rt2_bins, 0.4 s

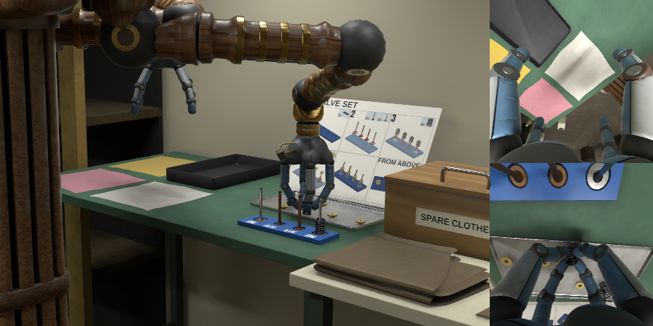R 638 -272 875, 0 0 -100, 71 70 -1, 19, tips 0 -19 178, 18 0 179, 0 20 178, -20 0 179. L 587 199 1094, 0 0 -100, 0 -100 0, 195, tips 0 110 179, 110 0 179, 0 -110 179, -110 0 179. Base. Camera -951 -1441 1377, 74 64 -20, 66 -75 0

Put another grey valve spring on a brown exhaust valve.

0 128 128 133 128 128 128 250 128 128 128 128 128 128 127 128 129 128 128 128 128 128 128 128 128 128 0 128 128 128 128 128 128 128 128 128 128 128 128 128 128 128
